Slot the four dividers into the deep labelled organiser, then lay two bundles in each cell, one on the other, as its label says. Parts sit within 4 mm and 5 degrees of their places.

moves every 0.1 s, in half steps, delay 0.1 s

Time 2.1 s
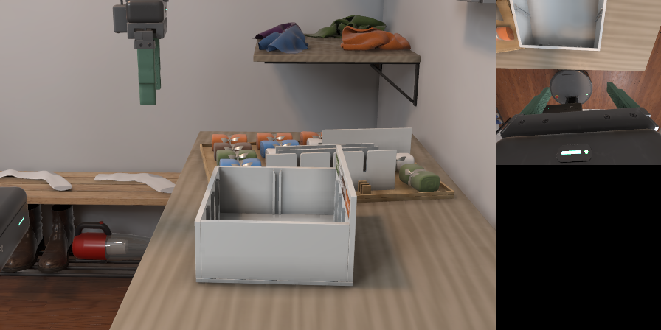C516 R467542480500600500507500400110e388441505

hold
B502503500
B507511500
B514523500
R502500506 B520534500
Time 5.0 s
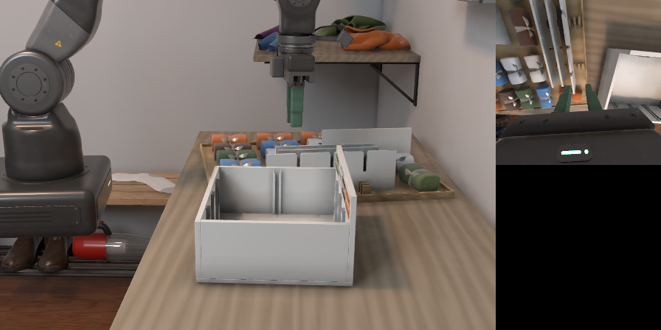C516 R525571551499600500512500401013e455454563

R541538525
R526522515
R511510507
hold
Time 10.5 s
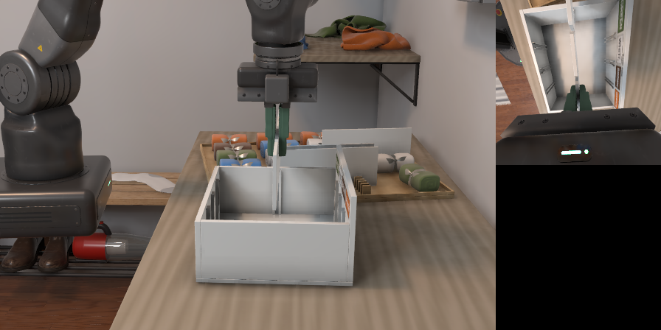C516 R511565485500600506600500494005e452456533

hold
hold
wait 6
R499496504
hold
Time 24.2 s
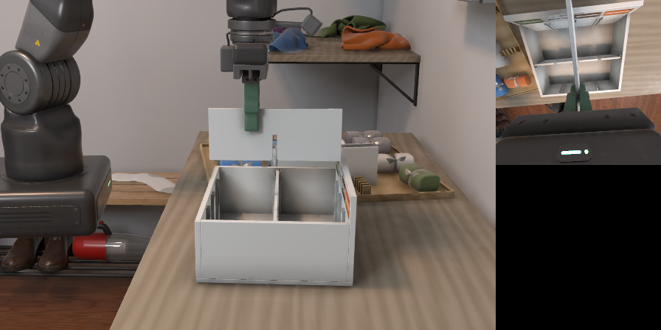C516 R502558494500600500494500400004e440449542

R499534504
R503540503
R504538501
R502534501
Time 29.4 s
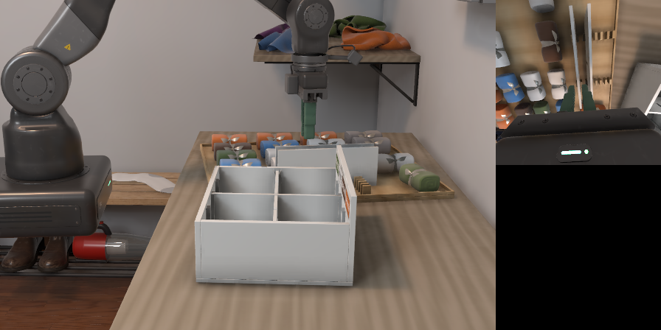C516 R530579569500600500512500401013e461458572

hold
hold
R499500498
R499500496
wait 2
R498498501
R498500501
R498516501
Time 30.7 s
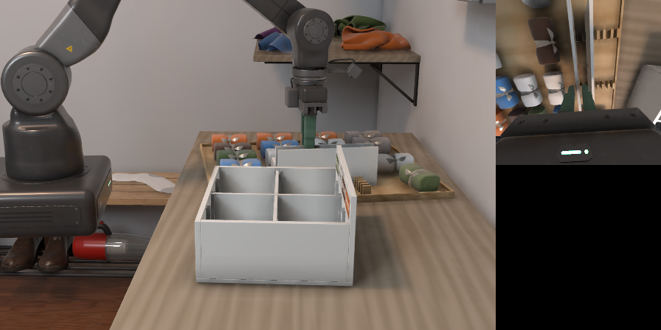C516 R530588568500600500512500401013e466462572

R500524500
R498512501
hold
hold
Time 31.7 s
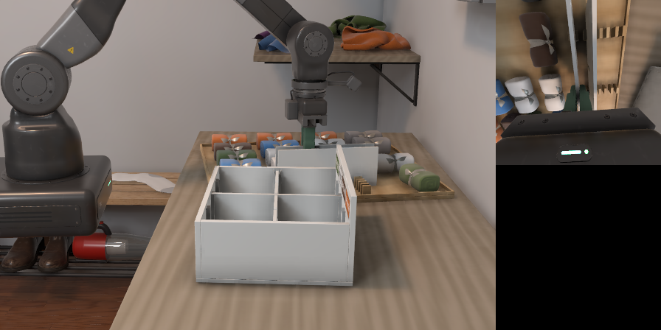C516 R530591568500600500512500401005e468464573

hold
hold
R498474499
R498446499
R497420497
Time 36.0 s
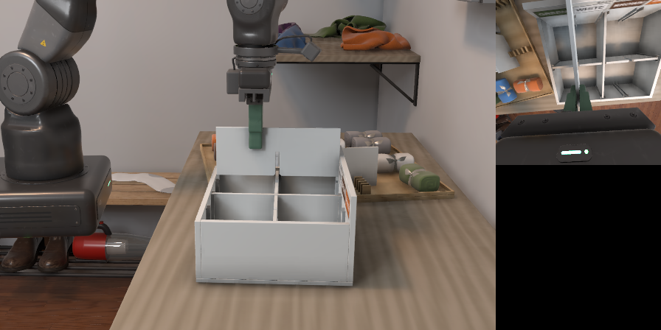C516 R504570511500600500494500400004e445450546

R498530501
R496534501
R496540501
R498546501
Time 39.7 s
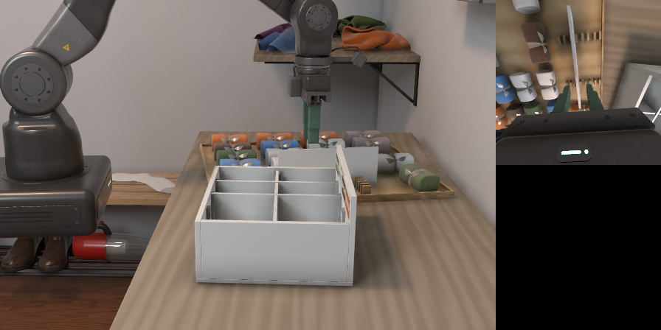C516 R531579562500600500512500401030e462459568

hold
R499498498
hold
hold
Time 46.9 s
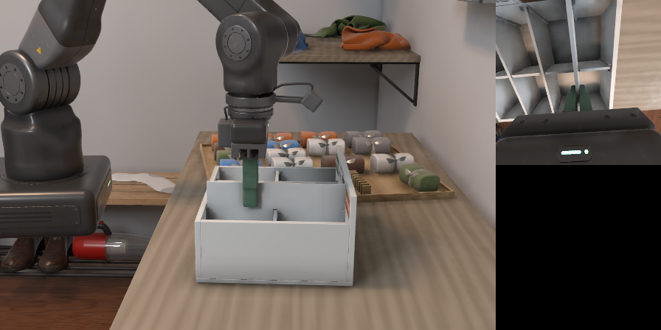C516 R501585478500600500494500400004e456461526

R497536503
R499526502
R499514502
R498506501
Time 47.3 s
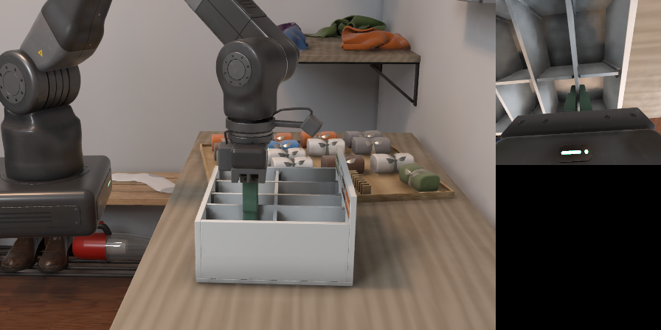C516 R501591478500600500494500400004e459464524

hold
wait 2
R499498502500500500520
hold
hold
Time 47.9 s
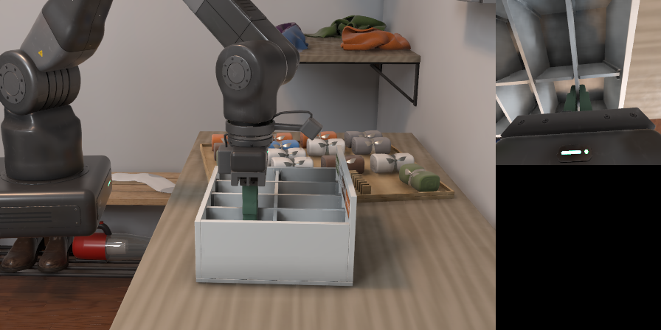C516 R501592478500600500494500400004e459464524

hold
hold
hold
R498482501
R498454501
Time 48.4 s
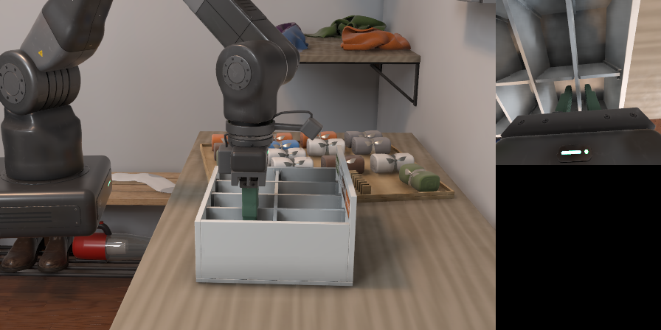C516 R501591478500600501494500400024e459463524

R497430511
R497414526500498500500
R497430551500496500530
R494468583500496500500
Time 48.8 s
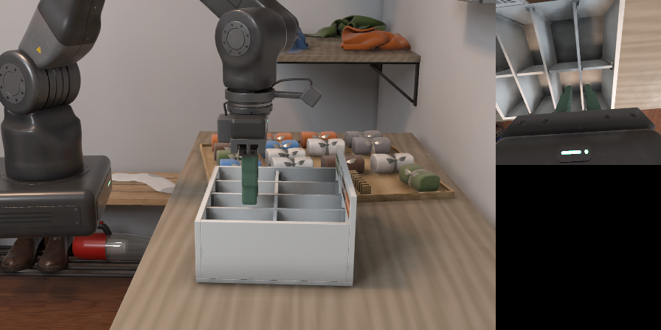C516 R501576482500600500495500400024e450456532

R495498606500494500500
R495506612500494500500
R494508611500494500500
R494508611500494500500
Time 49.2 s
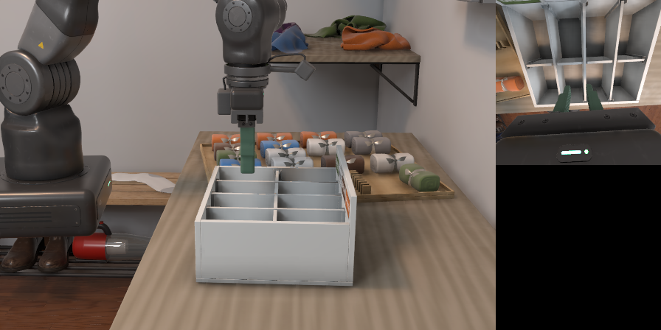C516 R500575505500600500499500400051e446451544

R494508611502494499500
R494510611502494499500
R496510610500494500500
R496510610500494500500
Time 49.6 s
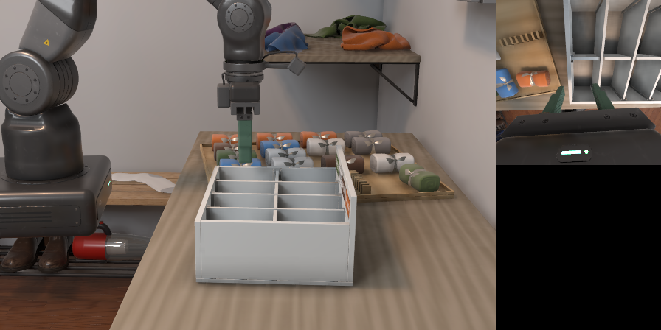C516 R499577529500600499504499400054e443449555

R495514608502494499500
R493522607
R495526606502496499500
R495528606502494499500
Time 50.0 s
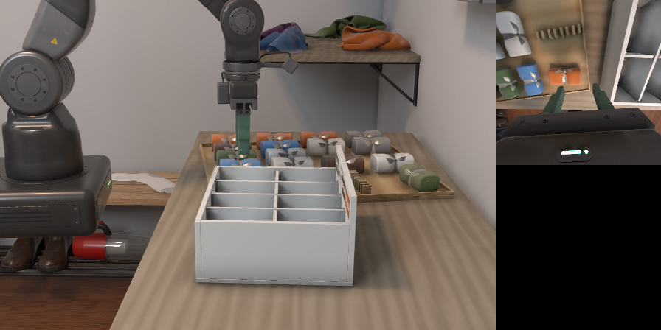C516 R498581553500600499507499400054e443449565

R495528602502494499500
R498526595502494501500
R498520576
R499514551502498499500
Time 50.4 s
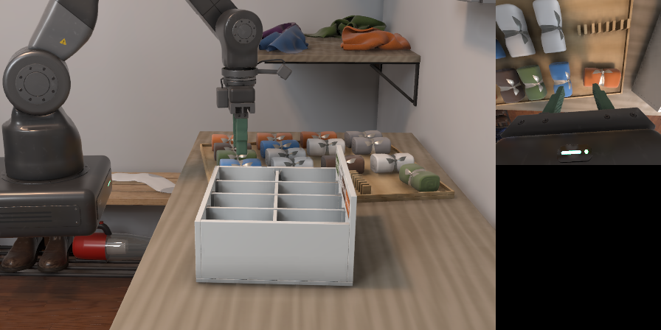C516 R497587574500600499512500401054e446451575

R498506528
R499502511
R499500502
hold
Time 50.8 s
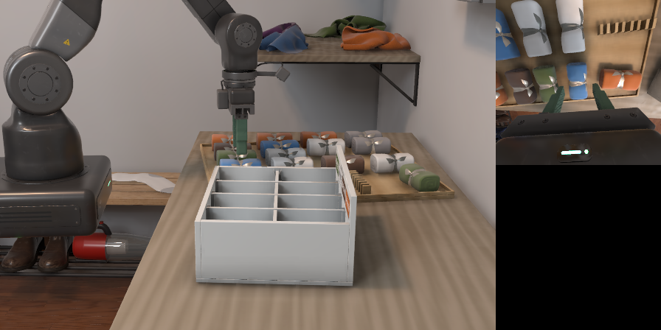C516 R497589579500600500512500401054e447452577

R498500501500498500500
hold
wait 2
R499498498
R499498496
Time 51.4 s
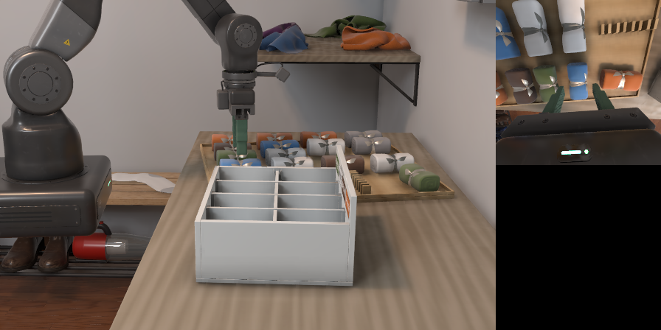C516 R497589580500600500513500401054e447452578

R499500496
hold
hold
hold
R498518501500504500500
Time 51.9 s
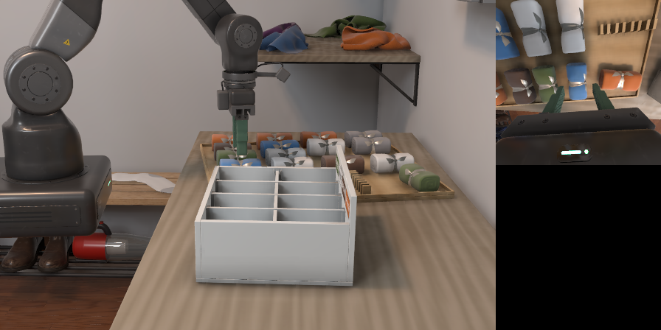C516 R497589579500600500513500401054e447452577

R498534501500506500500
R500536500
R500526500500500500461
R498514499
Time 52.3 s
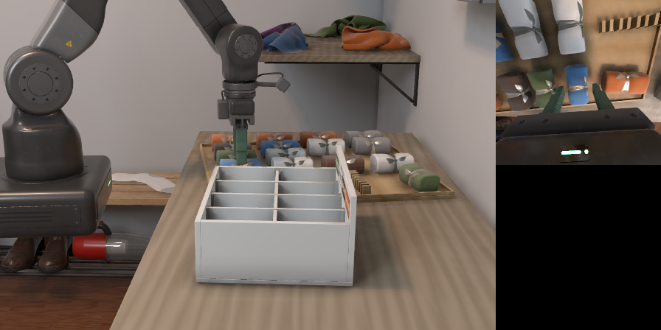C516 R497595579500600500510500401054e453455580

R498504499
hold
hold
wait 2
R500472500
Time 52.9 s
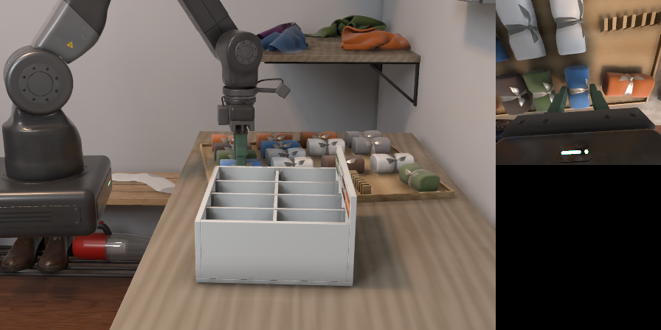C516 R497597579500600500511500401043e454456580

R499440498
R496414495
R497406484500502500500
R497426451
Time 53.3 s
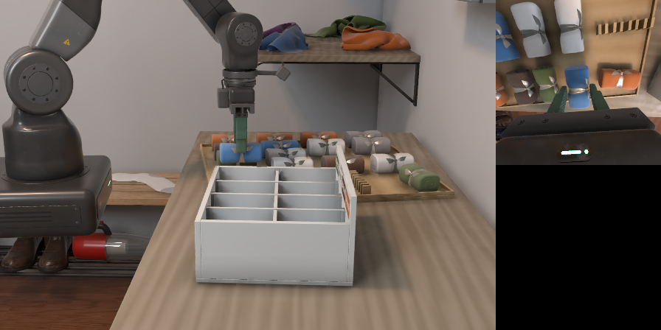C516 R497582579500600500510500401043e440448574

R500456416500504500500
R500478398500506500500
R498490392
R498494390498504501500
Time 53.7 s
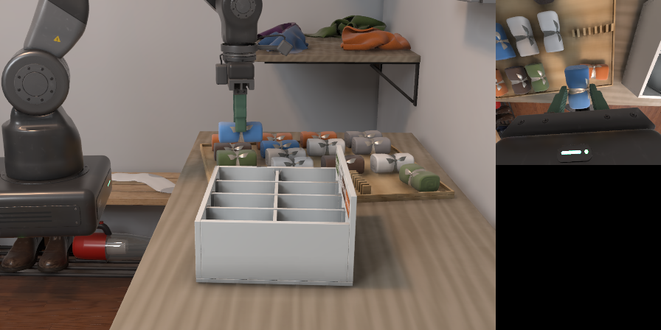C516 R497573560500600501507501400043e435446565

R498496390498506501500
R498498390
R498498392498504501500
R498500392498506501500
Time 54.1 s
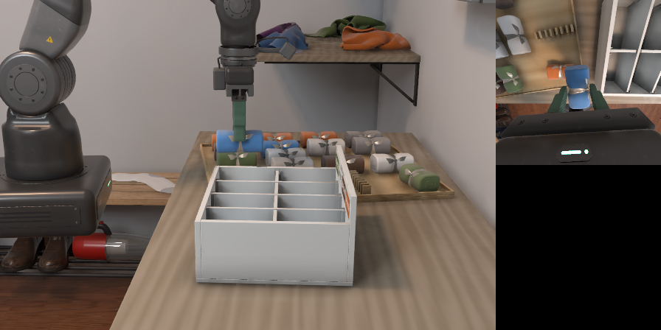C516 R497572536500600501504501400043e437446556

R498502390
R498502390498504499500
R500502389498506499500
R498502390498506501500
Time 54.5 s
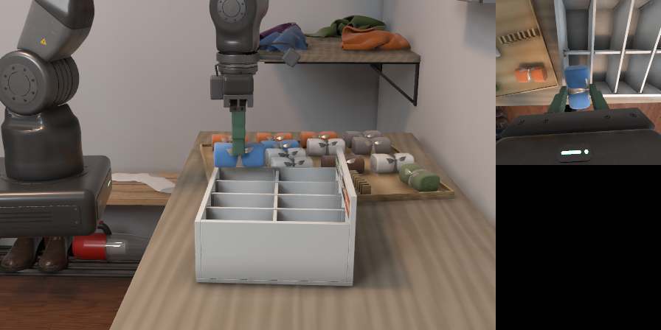C516 R497572513501600501500501400043e441449546

R498502390498504501500
R498502392498504501500
R499502394498504501500
R499502400498504501500
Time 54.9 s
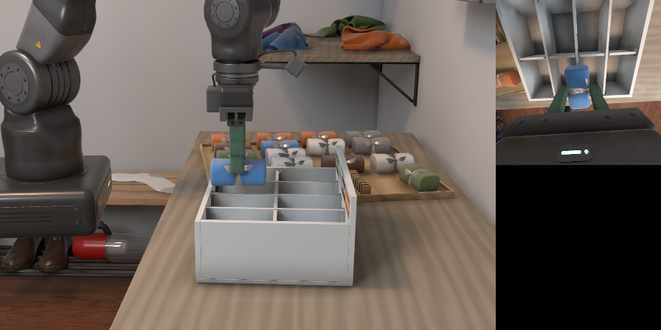C516 R497573488500600501497501400043e446453534

R498500413498504501500
R498500438
R499500463
R497498484
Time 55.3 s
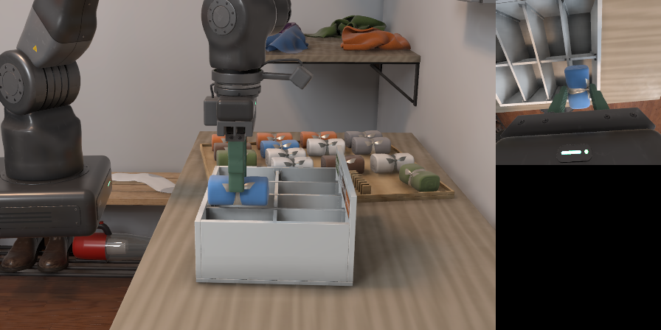C516 R497573471500600500494500400043e449457526

R499498496499502498500
hold
R498498501500500500500
hold
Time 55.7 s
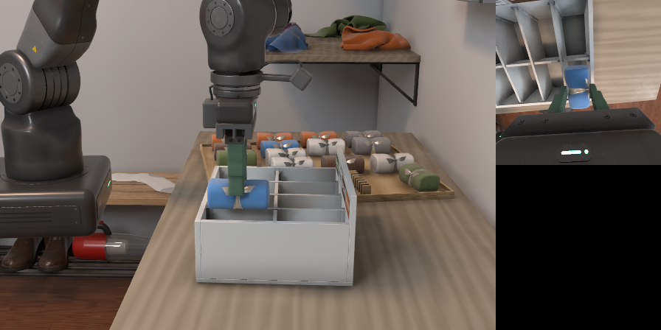C516 R497573470500600500494500400043e449457525

hold
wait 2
R499498504
R497498505
hold
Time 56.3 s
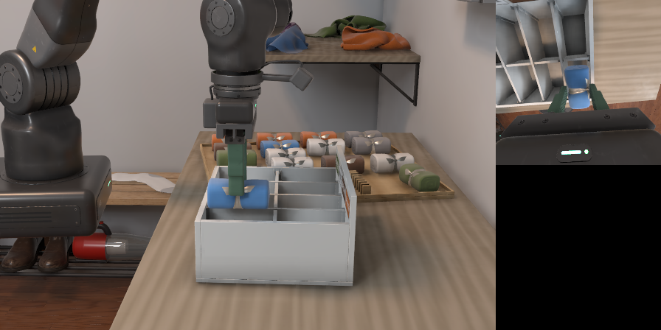C516 R497573470500600500494500400043e449457526

hold
hold
R499520502
R499538502
R501538502
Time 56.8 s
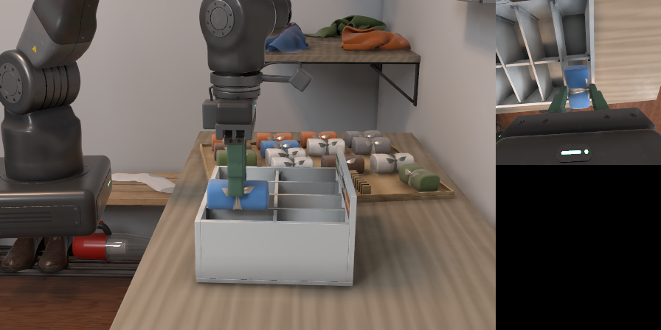C516 R497576470500600500494500400043e451459524

R499526502500500500510
R499514502500500500508
R498504501
hold
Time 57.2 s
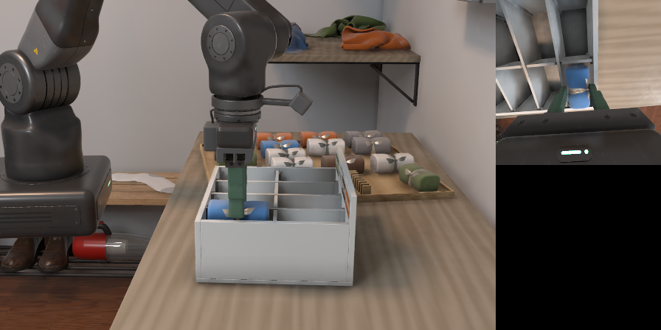C516 R497582470500600500494500400053e453461523

hold
hold
hold
hold
R500474508
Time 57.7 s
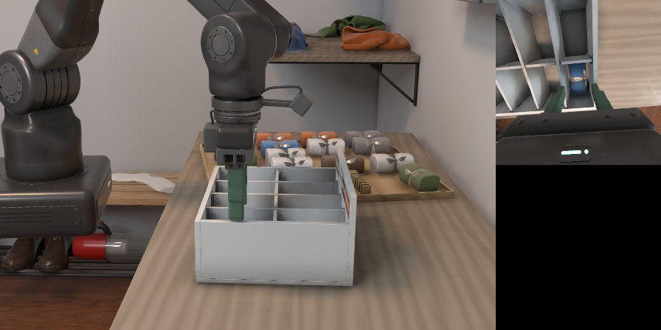C516 R497582470500600500494500400051e453461523

R502452520500500500503
R506458553499498498500
R509478585500494500500
R514494600500494500500
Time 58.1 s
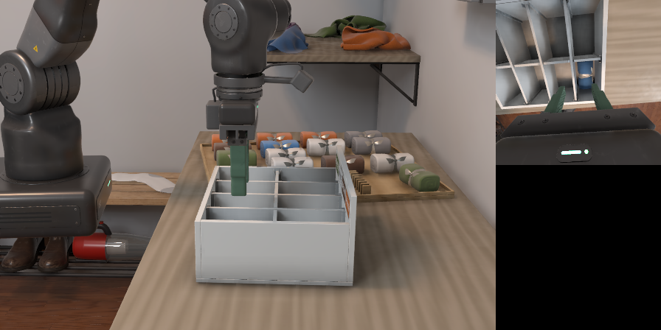C516 R498574481500600500496500400051e448455531

R516504602500494500500
R514506602
R513506605500496500500
R513506605500494500500
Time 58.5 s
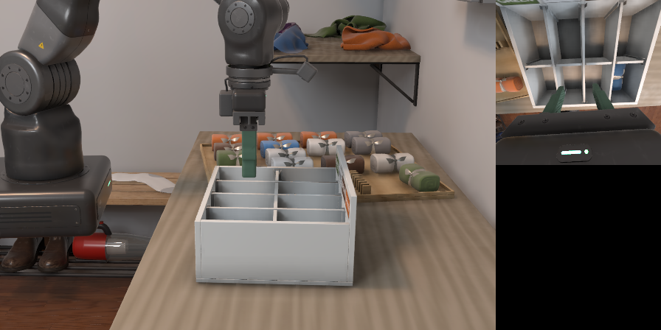C516 R502575504500600500499500400054e448452542

R514508602502494499500
R514508602502494499500
R514508602502494499500
R514508602502494499500
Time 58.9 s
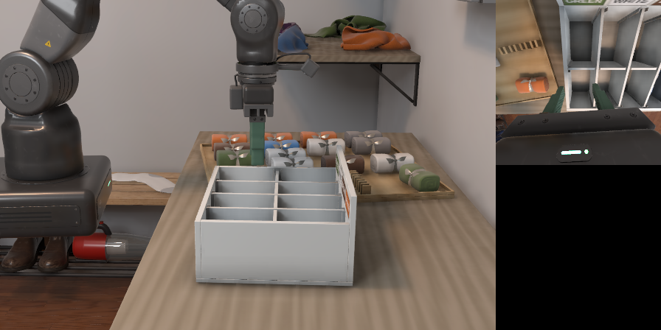C516 R505577526500600500504500400054e448451552

R514508602500494500500
R514508602500494500500
R514510602502494499500
R514512602502496499500
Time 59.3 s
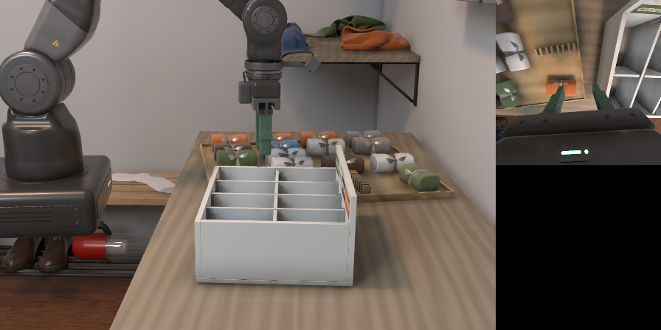C516 R508580549500600499509499400054e449451562

R516512602502496499500
R516512602502494499500
R514512600502494499500
R514512600502494499500
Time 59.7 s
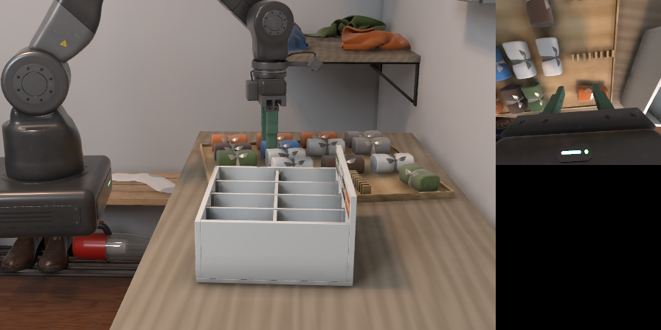C516 R512583571500600500512500401054e452453573

R516512602502494499500
R516512602500494500500
R516512600
R514512600502496499500
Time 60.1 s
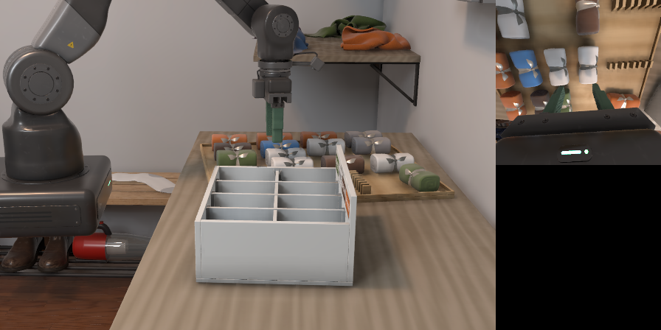C516 R515585594500600499516499401054e455457584

R513512598502494499500
R513510590502494499500
R511508578502496499500
R507506556502496499500
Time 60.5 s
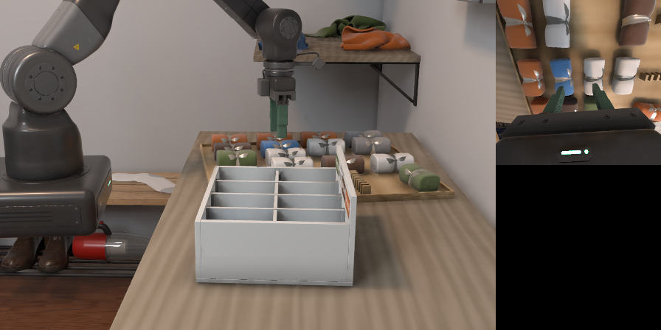C516 R518588614500600499520499402054e457462595

R504502534
R500500515
R499500504
R500498500
